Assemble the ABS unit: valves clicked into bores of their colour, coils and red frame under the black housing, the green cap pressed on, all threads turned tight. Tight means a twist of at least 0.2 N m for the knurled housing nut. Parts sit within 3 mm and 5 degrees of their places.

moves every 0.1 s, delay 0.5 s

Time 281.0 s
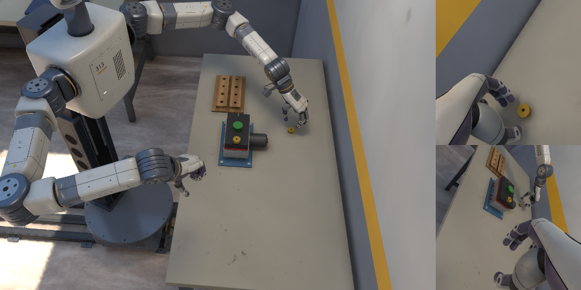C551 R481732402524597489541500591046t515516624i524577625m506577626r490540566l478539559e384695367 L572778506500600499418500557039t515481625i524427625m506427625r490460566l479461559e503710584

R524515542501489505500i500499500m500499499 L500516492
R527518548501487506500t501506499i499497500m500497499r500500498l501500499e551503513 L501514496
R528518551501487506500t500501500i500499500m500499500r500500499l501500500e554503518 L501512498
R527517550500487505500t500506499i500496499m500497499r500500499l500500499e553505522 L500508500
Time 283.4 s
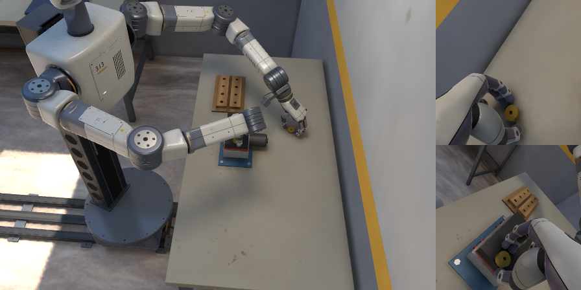C551 R517762470500600500481500598034t515522624i523571625m506571625r490540566l479539560e451708416 L572786503500600500418500557038t515480624i524426625m506427625r490460566l479461559e504714580

Lt500497500i500504500m500505500
Li500504500
Lt500498500i500504500m500505500
Lt500497500i500504500m500505500
Li500504500m500505500
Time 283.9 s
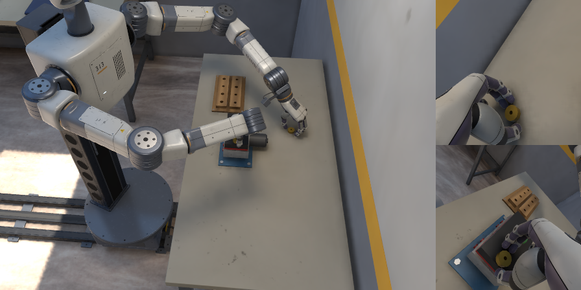C551 R517762471500600500481500598034t515522624i523571625m506571625r490540566l479539560e451709416 L572786503500600501418500557033t515477624i524429625m506430625r490460566l479461559e504714580

Lt500497500i500504500m500505500
L500500500t500502500i500505500m500499500
L500497500t500496500i500501500m500502499
L500492500500499500500t501489498i499503499m500504498r500500497l500499498
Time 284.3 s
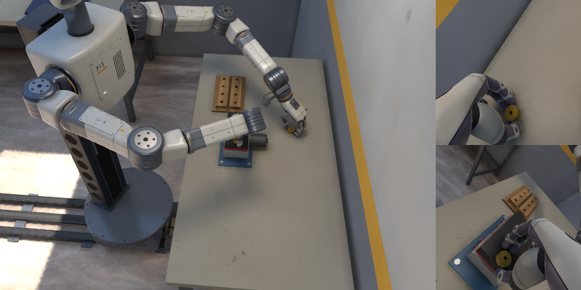C551 R517762471500600500481500598034t515522624i523571625m506571625r490540566l479539560e451709416 L572786503500600500418500557025t515475624i524433625m506435625r490460566l479461559e504714580

L500484500500496500500m500505498l501500497
L497478500500493500500t500492498m500504499r500500497l501499497
L485474500500488500500t500492498i499504498m500505498r500500497l501499498e498487511
L471473500500484500500r500500497l501500498e497486514
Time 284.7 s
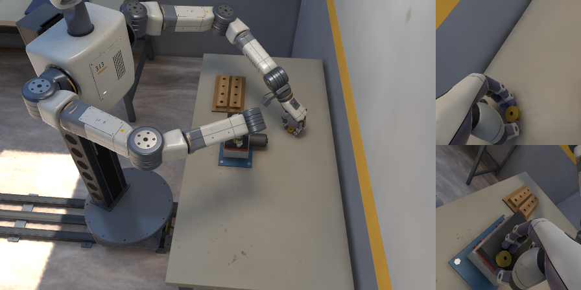C551 R517762471500600500481500598034t515522624i523571625m506571625r490540566l479539560e451708416 L572785503500600500418500557022t515475624i524437626m506439626r490460566l479461559e504714580

L459474501500481500500t501490497i499505498r500500497l500500498
L454475500500480500500t501488497m500506498r500500497l500500498
L453476500500480501500t501487497i499506499l500500498
L454476500500480501500r500499497l500499498
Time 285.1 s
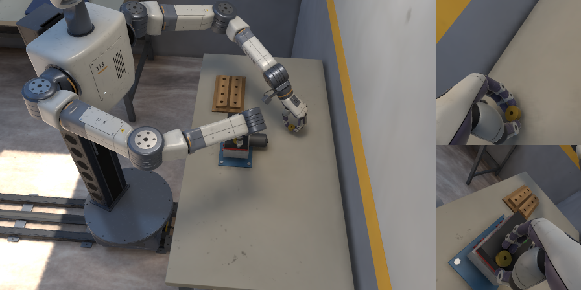C551 R517762471500600500481500598034t515522624i523571625m506571625r490540566l479539560e451709416 L572780503500600500415500553020t516472624i524436626m506439625r490460563l479461557e504712581

L453476500500481501500m500506497l500499498
L453476501501481501500m500507497e504491493
L452476500501481501500
L453477500501480501500i499506498r499499499l500499499
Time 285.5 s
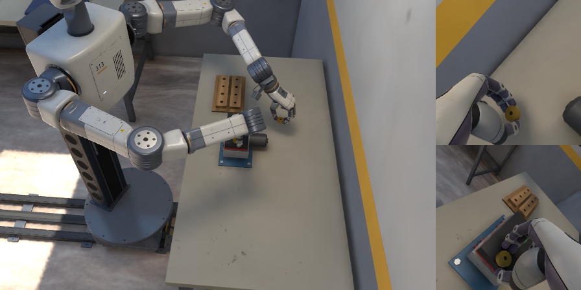C551 R517762471500600500481500598034t515522624i523571625m506571625r490540566l479539560e451708416 L558770503501600500405501531019t515472624i523437625m506439625r490460560l479460554e502707587

L456483500501480501500
L463491500501481501500
L476509500501484501500r500498499
L489521499501487501500
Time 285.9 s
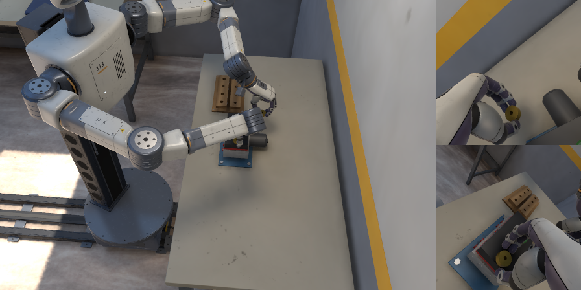C551 R517762471500600500481500598034t515522624i523571625m506571625r490540566l479539560e451709416 L539760503501600499400501504019t515472624i524437625m506439625r490459557l479459552e502705588

L497520500501492501500
hold
L500501500500499501500
hold
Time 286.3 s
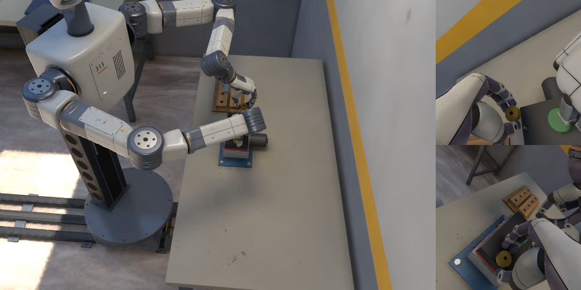C551 R517762471500600500481500598034t515522624i523571625m506571625r490540566l479539560e451709416 L522753504501600499403501477019t515472624i524437625m506439625r490458556l478458551e505704581

hold
R500500500500501500500t500506500i500496500m500495500 L500503500
R500500500500502500500 L500505501e500498501
Rt500506500i500496500m500495500 L499506501
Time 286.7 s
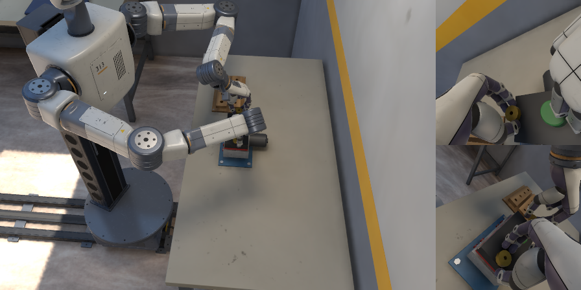C551 R517762470500600500481500598034t515522624i523571625m506571625r490540566l479539560e451709416 L519759504500600500406500465019t515472624i524437625m506439625r490457556l478458551e506708577

Rt500504500i500495500m500496500 L499505501
Rt500501500i501500500m500499500 L499505500
R500501500500501500500t500505499i500499500m500498499r500500499l500500499 L500505500500502500500
R500500500500507500500t501510497i500498499m500497498r500500497l500500497 L501503499500508500500
